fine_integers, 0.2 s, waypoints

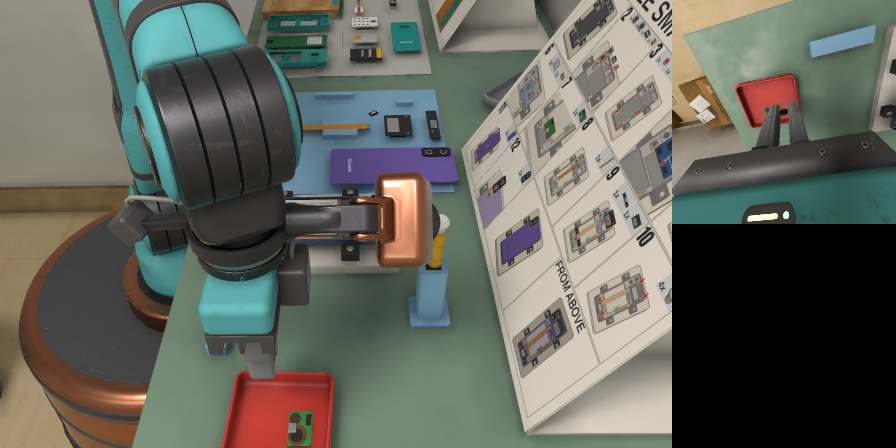R 488 -425 933, 0 1 -100, -35 94 1, 13. Camera 679 -702 1364, -30 69 -66, 93 37 -3
48754,-42513,93321,-5589,30867,108,1267

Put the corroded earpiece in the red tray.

48662,-43986,90421,-5600,30904,-27,1169
